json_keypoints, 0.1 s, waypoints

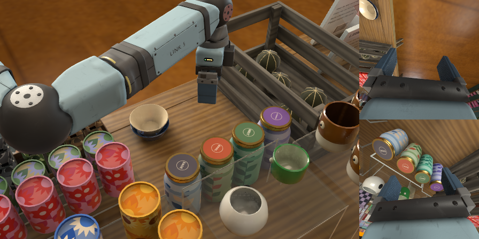R 589 -587 276, -11 -16 -98, 65 74 -19, 94. L 509 -45 498, 0 0 -100, 0 100 0, 94. Camera 201 -1112 842, 35 60 -72, 85 -52 -2
{"right": {"points": [602.0, -567.8, 393.9, 552.5, -628.7, 286.8, 626.3, -545.0, 265.3]}, "left": {"points": [509.1, -45.3, 618.4, 509.2, 11.7, 498.4, 509.1, -102.3, 498.4]}}

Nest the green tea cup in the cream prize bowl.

{"right": {"points": [612.4, -627.3, 404.8, 563.7, -682.4, 294.3, 641.5, -601.3, 277.8]}, "left": {"points": [509.3, -45.3, 618.4, 509.4, 11.7, 498.4, 509.4, -102.3, 498.4]}}
